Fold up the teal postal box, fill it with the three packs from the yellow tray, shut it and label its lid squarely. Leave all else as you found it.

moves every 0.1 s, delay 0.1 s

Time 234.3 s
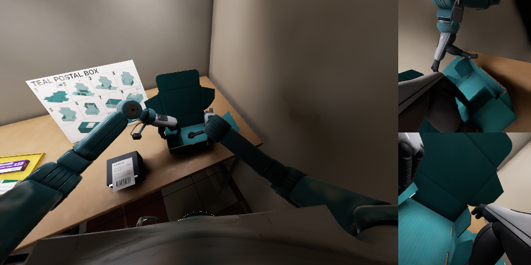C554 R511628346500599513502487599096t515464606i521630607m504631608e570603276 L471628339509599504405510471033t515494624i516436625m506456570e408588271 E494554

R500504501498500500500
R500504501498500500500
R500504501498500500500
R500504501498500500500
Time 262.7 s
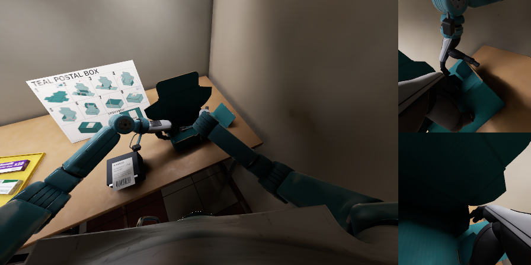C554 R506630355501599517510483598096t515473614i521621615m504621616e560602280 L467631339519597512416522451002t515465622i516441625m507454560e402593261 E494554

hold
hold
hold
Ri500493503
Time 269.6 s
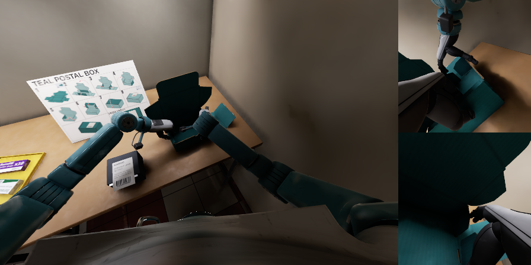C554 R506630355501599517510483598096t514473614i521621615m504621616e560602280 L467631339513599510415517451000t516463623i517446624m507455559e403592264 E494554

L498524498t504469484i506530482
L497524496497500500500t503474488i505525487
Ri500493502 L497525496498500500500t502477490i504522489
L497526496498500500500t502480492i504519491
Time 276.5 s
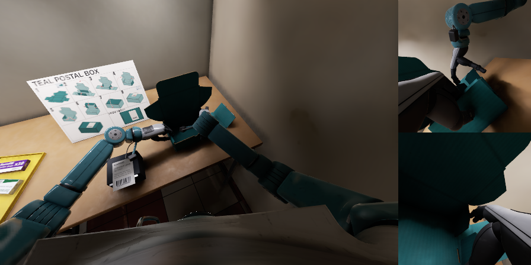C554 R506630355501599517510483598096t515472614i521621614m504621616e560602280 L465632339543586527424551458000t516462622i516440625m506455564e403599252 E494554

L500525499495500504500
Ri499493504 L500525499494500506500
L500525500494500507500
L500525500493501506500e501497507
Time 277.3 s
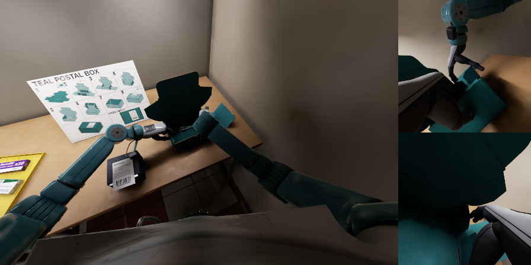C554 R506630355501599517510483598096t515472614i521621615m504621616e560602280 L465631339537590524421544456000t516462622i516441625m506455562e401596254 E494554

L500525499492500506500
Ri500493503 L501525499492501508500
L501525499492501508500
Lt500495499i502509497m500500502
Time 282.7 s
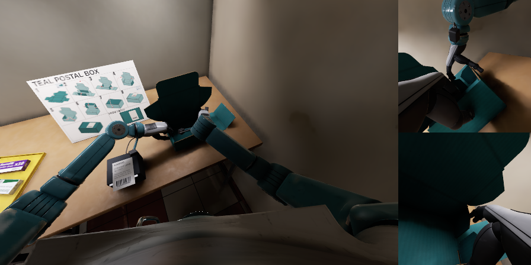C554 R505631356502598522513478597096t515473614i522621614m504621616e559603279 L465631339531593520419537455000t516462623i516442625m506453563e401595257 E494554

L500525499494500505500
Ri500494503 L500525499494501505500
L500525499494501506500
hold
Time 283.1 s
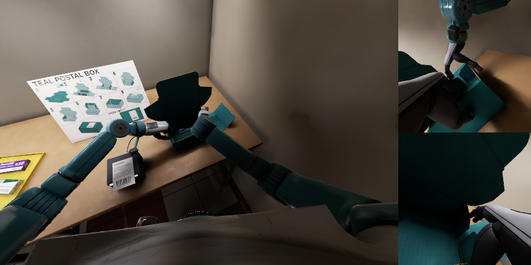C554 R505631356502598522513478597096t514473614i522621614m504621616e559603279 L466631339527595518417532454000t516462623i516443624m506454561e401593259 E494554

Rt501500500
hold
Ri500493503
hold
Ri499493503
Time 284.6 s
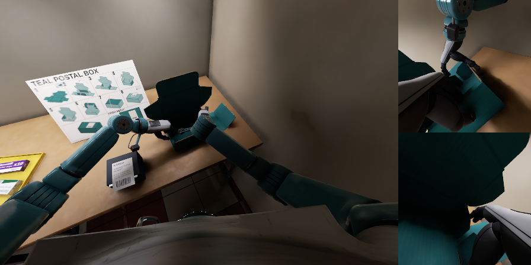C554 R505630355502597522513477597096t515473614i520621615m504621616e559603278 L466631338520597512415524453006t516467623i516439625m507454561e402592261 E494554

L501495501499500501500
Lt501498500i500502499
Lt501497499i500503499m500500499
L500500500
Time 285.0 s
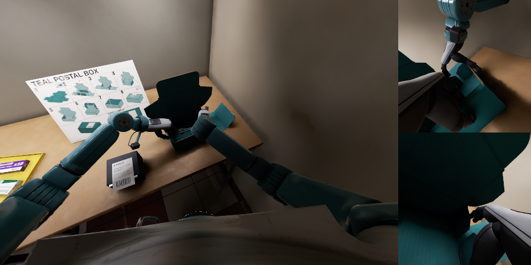C554 R505631355502597522513478597096t515473614i520620615m504621616e559603278 L467629338519598511415522453006t516468624i515438625m507455562e402591262 E494554

Ri502495502 Lt500496499i500504499
Lt499501500i500499500m500501506
L500501501501500498500t499498500i500502500m500502511
Rt501500500 L499502500502500495500t500493498i501506498m500501508
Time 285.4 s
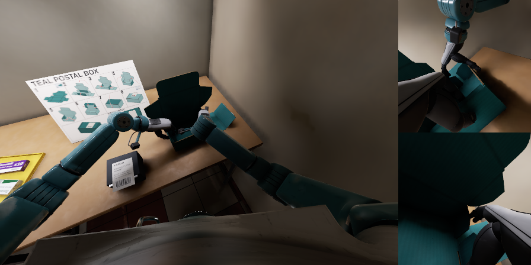C554 R505631355502597522513478597096t515473614i521620615m504621616e559603278 L467629338521597512415524453007t516469624i515437625m507457569e402591261 E494554

L498503500504500493500t501489497i502510497m499500500
L497505500505500491500m500500497
L497505500506500490500m500500497
L497506499506500489500m500500497
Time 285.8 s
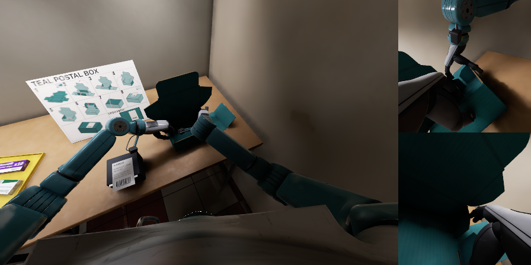C554 R505631355502597522513478597096t515473614i522620615m504621616e559603278 L466630338534592519419539455000t516463622i517442624m507456568e401594256 E494554

L497507499505500490500m500500497
L498508499504500492500m500500497
L499509499503500494500t500497500i501508498m500499497
L499510500
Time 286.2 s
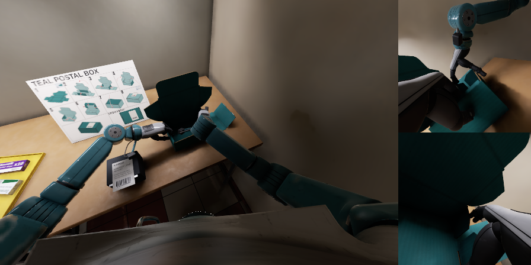C554 R505631355502597522513478597096t515473614i522621615m504621616e559603278 L465631338543587525424550458000t516461622i516440624m507456564e402597252 E494554

Ri500495502 L499511500
L499511500
Ri500495503
L500511500
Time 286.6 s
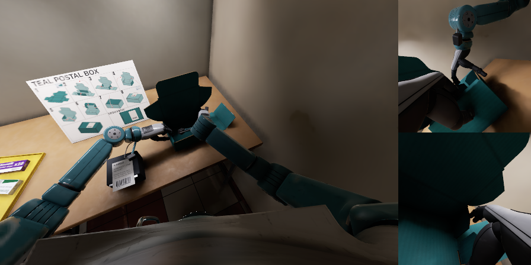C554 R505631356502597522513478597096t515473614i522621614m504621616e559603278 L465631338544586525425551458000t517462622i516439625m506455564e403598252 E494554

hold
R500505501i500494503
Lt500496499i501508498
Lt500494498i501510497
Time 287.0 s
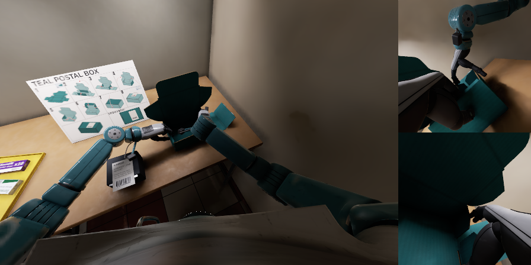C554 R505631356502597522513478597096t515473614i521621615m504621616e559603278 L465631338544586525425551458000t517462622i516440625m506455564e403598252 E494554

L499510499t501483493i503521491m500500501
Rt500499500 Lt503472485i506532482
L499510499t504471484i507533481m500501500
Lt504471484i507533482m500500499
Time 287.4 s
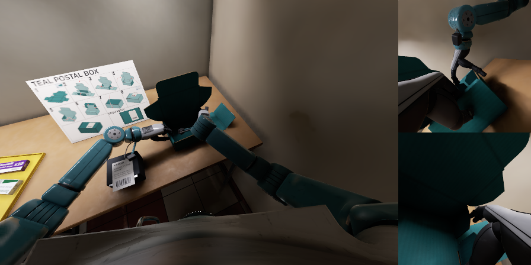C554 R505631356502597522513478597096t515472614i521621615m504621616e559603278 L465631338543586526424550458000t516460621i516441624m506455564e402598252 E494554

Ri500494503 L500512499498501501500
L500514499498501502500
L500515499497500503500
Rt500501500 L501517499495500505500
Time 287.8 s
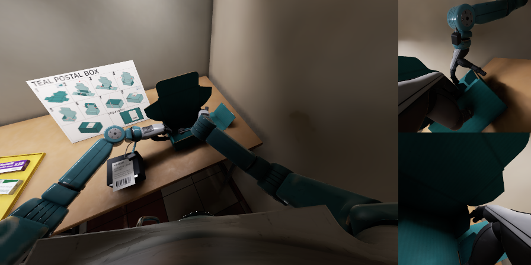C554 R505631356502597522513478597096t515472614i521621615m504621616e559603279 L465632338541587525423548458000t517459621i516441624m507454563e402597252 E494554

L501518500494501507500
L502519500493501509500
L502520500492500510500
L502520500492500510500
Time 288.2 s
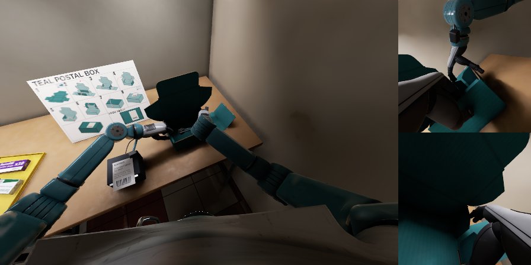C554 R505631356502597522513478597096t515473614i521621615m504621616e559603279 L465631339533592521419539456000t517460621i516442624m507455561e401595256 E494554

L502521500491501510500e502495513
L502522500491501510500
L503522500491500511500
L503522500491500511500
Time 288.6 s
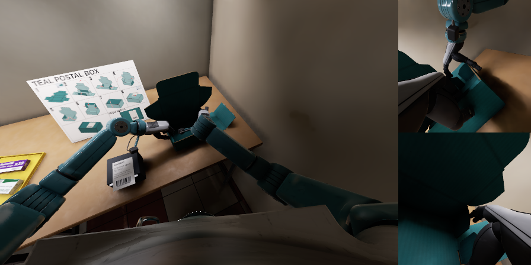C554 R505631356503597522513478597096t515473614i521621615m504621616e559603279 L466631339521597515415525453000t517461622i516443623m507455559e401592261 E494554

L502522499490501511500
L502522499491500511500
L501522499492500510500
Ri501494503 L500522499493500508500
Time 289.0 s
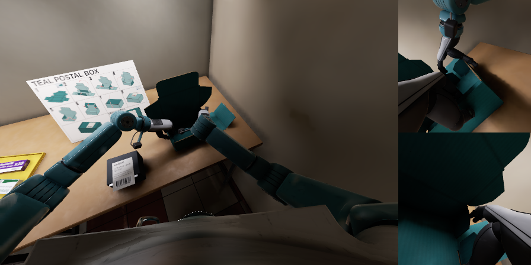C554 R505631356502597522513478597096t515473614i521621615m504621616e559603279 L466631339510599508413513452000t517462622i517445622m507455559e402590266 E494554

hold
hold
R500495501t500502501m500499501
R501484502497500500500t500506504i500492506m500493505
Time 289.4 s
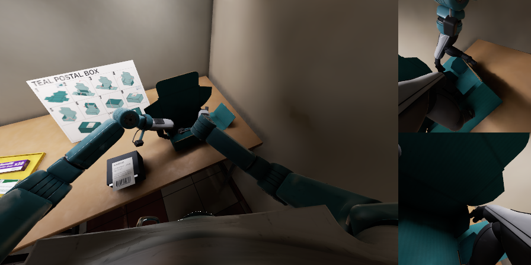C554 R505630355503598522513478597096t515473614i522619616m504621616e559602279 L466631339508599507413510452000t517462622i517445622m507455559e403589267 E494554

R504473504497500500500t500512507i499490507m500489508
R507469505498499500500i499490506m500488507
R505474505498492500500t500507504i499487505m500488505e511491513
R501481506498486501500t500504502i500487503m500487502e520488515
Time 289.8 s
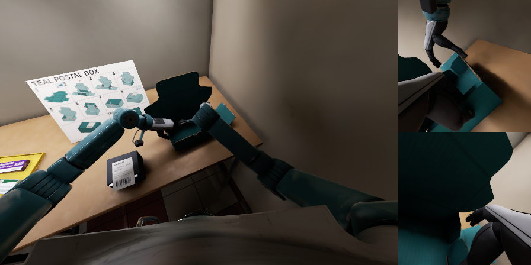C554 R507618356502598519508481598096t515484621i521606623m504608624e561600283 L466631339508599506413510452000t517462622i517445622m507455559e403589267 E494554

R496488507499482502500t500504502i500491502m500489501e524487515
R494495506499481502500t500507503i500492501m500489501e522490510
R493500505499481502500t500509502i500490500m500488500
R493502506500481503500t500509501i500488500m500488500
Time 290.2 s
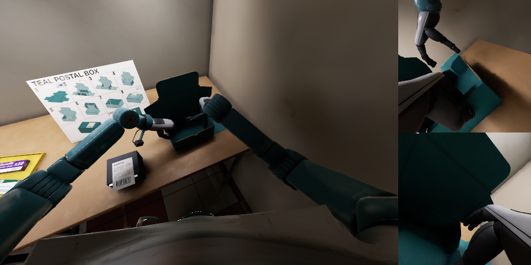C554 R504614358493598517479482596083t515493624i521591625m504591625e570595288 L466631339508600506413510452000t517462622i517445622m507455559e403589267 E494554

R493504506500481503500t500508501i500488500m500488500
R493506506500481503500t500510500i500488500m500488500
R492508506500481503500t500512500i500488500m500488500
R492510506501481503500t500511500i500488500m500488500
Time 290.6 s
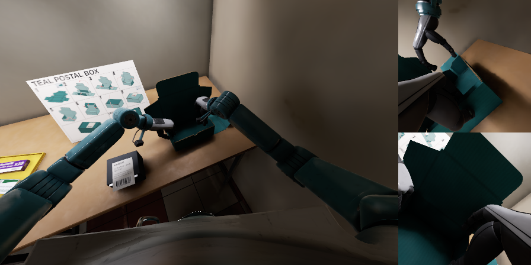C554 R501616359486598515456480588060t515504625i521578625m504578625e575593289 L466631339508600506413510452000t517462622i517445622m507455559e403589267 E494554

R492511506501481502500t500511500i500488500m500488500
R491511505501481502500t500511500i500488500m500488500
R490511505501481503500t500511500i500495500m500495500
R490512505501481503500t500511500i500495500m500495500
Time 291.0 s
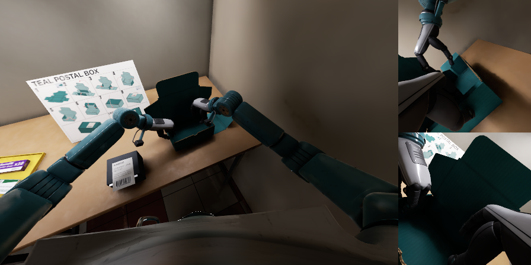C554 R497620360479597512434477572033t515517625i521565625m504565625e577590292 L466631339508600506413510452000t517462622i517445622m507455559e403589267 E494554

R490511506502481503500t500512500i500497500m500497500
R490511506502481502500t500512500
R490511505502481502500t501509498i500493498m500496499
R489511505502481502500t500502500i500499500m500499500
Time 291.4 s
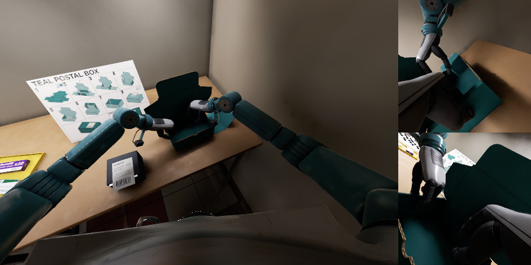C554 R492625362472596508416472547014t515531624i521559625m504561625e575586296 L466631339508600506413510452000t517462622i517445622m507455559e403589267 E494554

R489510505502481502500t500503499i500498499m500499499
R488510505502481502500t501513496i500493497m500496498
R488509505502481502500t500501500i500502500m500501500
R488509505502481502500t500503499i500499500m500499500
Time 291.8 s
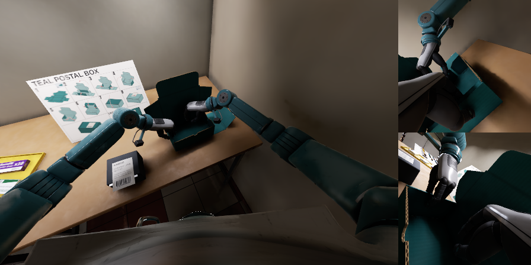C554 R488628362468595503408469525004t516538622i521556623m504559624e565583300 L466631339508600506413510452000t517462622i517445622m507455559e403589267 E494554

R489507506503482502500t499494502i500506502m500503501
R490506505503484501500m500502501
R493505503502489500500
hold
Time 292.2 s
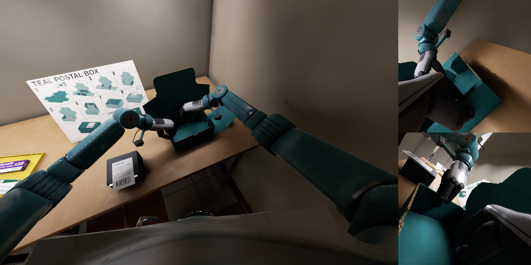C554 R483629363466594499406466502014t515532624i521561625m504562625e549574305 L466632339507600506413510452000t517462622i517445622m507454560e403589267 E494554

R500503502 L498521498497500502500
hold
R500501502t500498500i500503500m500502500
R501492502t500492500i500508500m500508500
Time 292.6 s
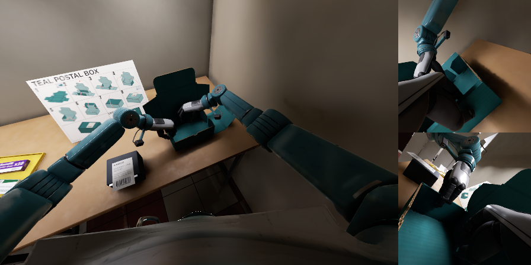C554 R483629363466594499406466502016t515531624i521563625m504563625e548573305 L466632339507600506413509452000t517462622i517445622m507454560e403589267 E494554

R502481500t500487500i500513500m500513500
R503472499t500483500i500517500m500517500
R502468498500501500500t500482500i500518500m500518500
R502471499500505499500t500481500i500518500m500518500
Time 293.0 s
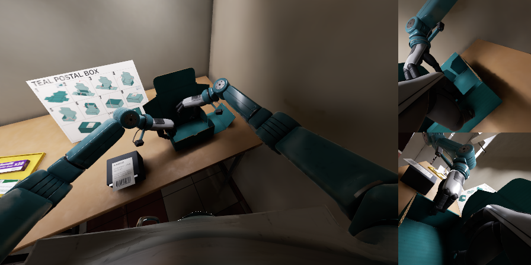C554 R484618362466594500406467502049t515515624i521580625m504580625e558576305 L466632339507600506413509452000t517462622i517445622m507454560e403589267 E494554

R503479499498510497500t500481500i500518500m500518500e526501499
R503487500497515496500t500481500i500515501m500518500
R504493501497517495500t501482497i500517497m500518498
R505498501496518495500t501483494i500517494m500518495
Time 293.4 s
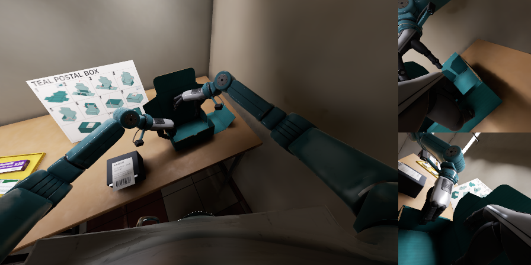C554 R486611361473596503406473521096t515491624i521602625m504602625e568576304 L466632339507600506413509452000t517462622i517445622m507454560e403589267 E494554

R507500502496518495500t500484492i500517490m500517492
R510501502497518495500t501487492i500516490m500514492
R512502502497518495500t499491495
R514503502497518496500m500505496
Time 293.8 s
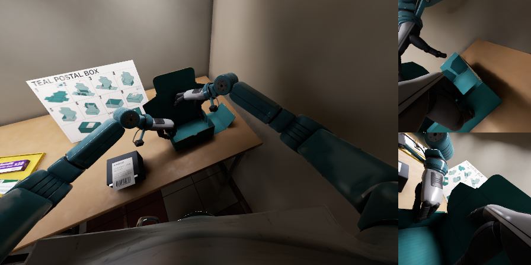C554 R490611361481598506414481547096t516474616i521619616m505620617e574577303 L466632339507600506413509452000t517462622i517445622m507454560e403589267 E494554

R515504501497518496500m499503498
R517505502497519495500
R518506502497519495500t500500499m499500500
R520508502497518496500
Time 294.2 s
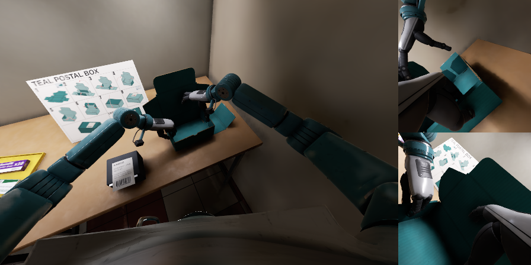C554 R499612361490599506431489571096t515473614i521621614m504622615e579578301 L466632339507600506413509452000t517462622i517445622m507454560e403589267 E494554

R521509501497518496500m500499501
R521509501497519496500
R521511501498519497500
R520512502498518497500
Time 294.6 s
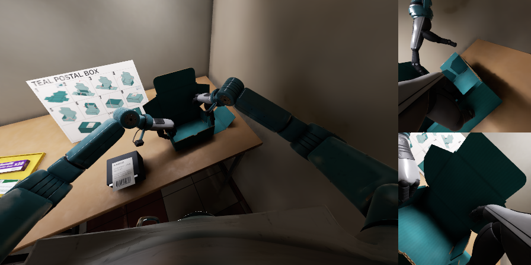C554 R507615361496600505450494586096t515473614i521621614m504621616e582581298 L466632339507600506413509452000t517462622i517445622m507454560e403589267 E494554

R519514502498518497500
R514517502498514498500
R507519501499507499500
R502514502
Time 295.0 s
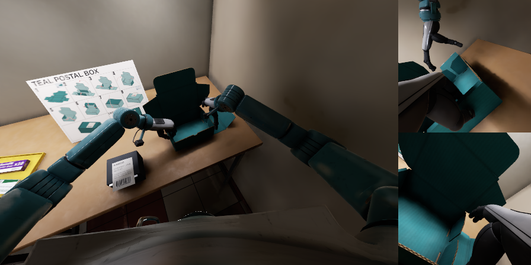C554 R514622360499600503467497595096t515473614i521621614m504621616e582584295 L466632339507600506413509452000t517462622i517445622m507454560e403589267 E494554

R500507502499501500500
hold
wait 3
R499502503
R499503504
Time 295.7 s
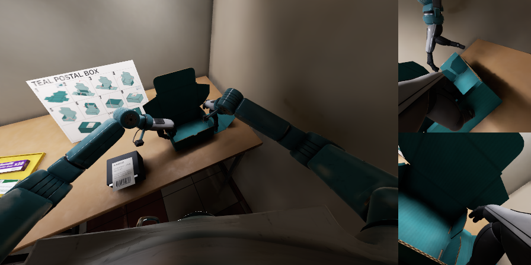C554 R514623360499600503468497595096t515473614i521621614m504621616e582585295 L466632339507600506413509452000t517462622i517445622m507454560e403589267 E494554

hold
hold
hold
R500504501501499500500 L498518497499500498500t502474488i505523489
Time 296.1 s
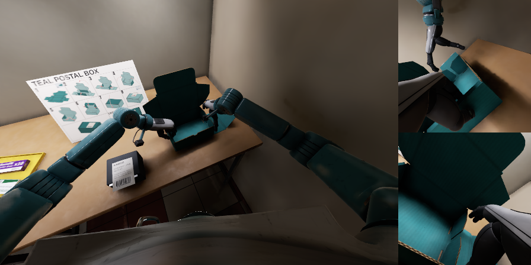C554 R513623361499600503468497595096t515473614i521621614m504621616e581585295 L466632339507600506413509452000t517462622i517445622m507454560e403589267 E494554

R500507500 L498515497501500495500t501481492i503517493m500500502
R500510500 L498512497501500493500t500486495i502512496
R500509501500499500500 L498509498502500493500t500490497i502509497
R500506501 L498507498502500494500t500492498i501507498m500501501
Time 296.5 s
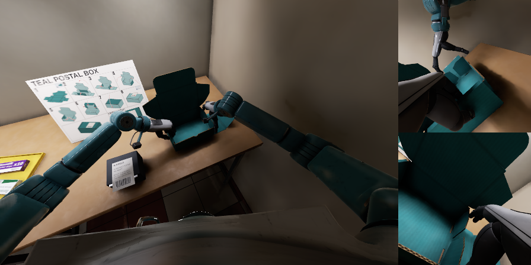C554 R514626360499600504467496594096t515473614i521621614m504621616e582586293 L466631338517598510414520452000t516463622i516444623m507454562e401591263 E494554

Ri500499501 L498506499501500496500t500493498i501505498
R500503500 L499506499500500497500t500495499i501504499
Li501504499
Ri501498501 Lt500496499i500504499
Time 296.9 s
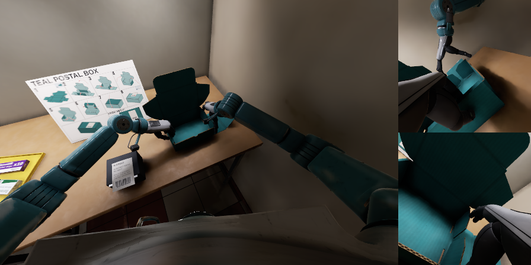C554 R514626360498600505467495594096t515473614i521622614m504621616e582586293 L466631338521597512415525453000t516463623i517443624m507454563e401591261 E494554

Li500503499
R500504500499501499500 Lt500497499
R498506498500505500500i501498501
R496509495502510501500
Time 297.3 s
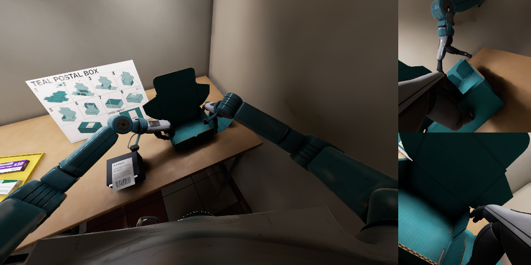C554 R513627360498600506469494595096t515473614i521622614m504621616e582587293 L466631338521597512415525453000t516464623i516442624m507454563e401591261 E494554

R494510493503513500500
R493510493503514500500i500496502e487510495
R492510495504515500500i500494503 Lt500497499
R492511496504515500500i500493504 Li500502499
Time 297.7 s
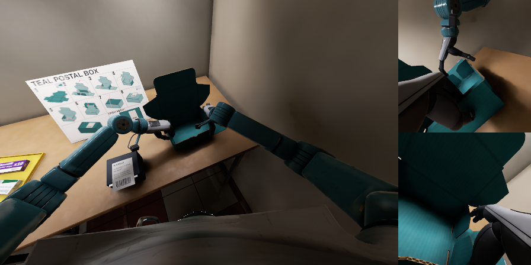C554 R510629358498599514489486598096t515473614i522624613m504621616e577591290 L466631338521597512415525453000t516464623i516443624m507454563e401591261 E494554

R492510496504514500500
R493509497503513499500i500493504 Li500503499
R496508499501508499500t501499500i499492505
R498506500i499492505
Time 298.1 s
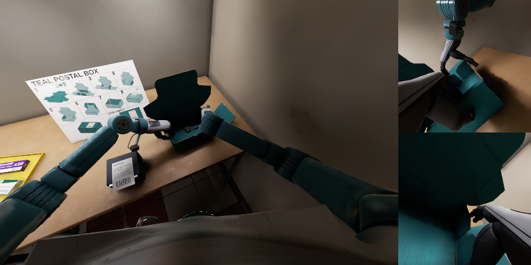C554 R508630357501598521505479598096t514473614i522623613m504621616e570595288 L466631338522597512415525453000t516464623i516442624m507454563e401591261 E494554

Rt502500500i499491505
hold
Rt502500500
hold
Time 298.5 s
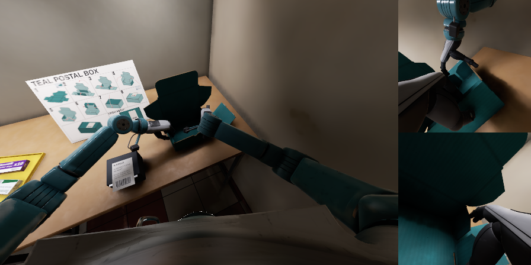C554 R508630357501598521506479598096t515473614i520621615m504621616e570595288 L466631338521597512415525453000t516464623i516442624m507454563e401591261 E494554

Ri501492503 Li500498500
Rt502500500
hold
Li500498500
Ri501494503
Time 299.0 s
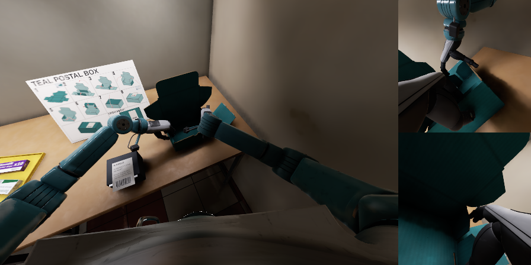C554 R508630357501598521506479598096t516473614i521619615m504621616e570595288 L466631338521597512415525453002t516464623i516440624m507454563e401591261 E494554

Ri501495503
Li500498500
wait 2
Rt500501500
Ri500495502
hold
Rt501499500
hold
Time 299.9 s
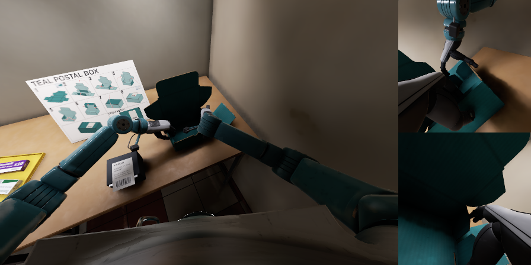C554 R507630357501598521506479598096t515473614i521620614m504621616e570595288 L466631338521597512415525453003t516464623i516437624m507454563e401591261 E494554

L500505499
Ri501496503
hold
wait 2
L500504499
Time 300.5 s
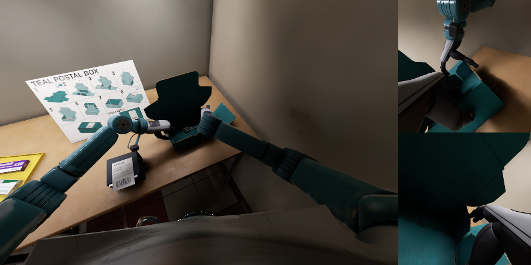C554 R508630357501598521506479598096t515473614i521621615m504621616e570595288 L466631338521597512415525453003t516463623i516437624m507454563e401591261 E494554

hold
Rt501500499 L500504500
Li499498499
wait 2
Ri501494503 Li500498500
Rt503499499
hold
L500503500
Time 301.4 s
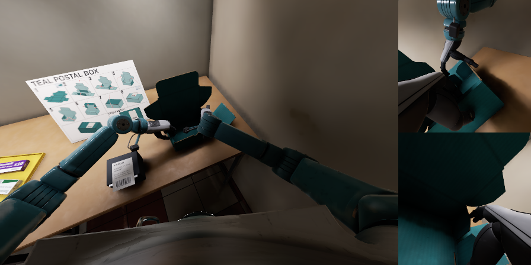C554 R508630357501598521506479597096t514473614i521621615m504621616e570595288 L466631338521597512415525453004t516463623i515434623m507454563e401591261 E494554

Rt504499499i501495502
L500502500
hold
Rt504499499
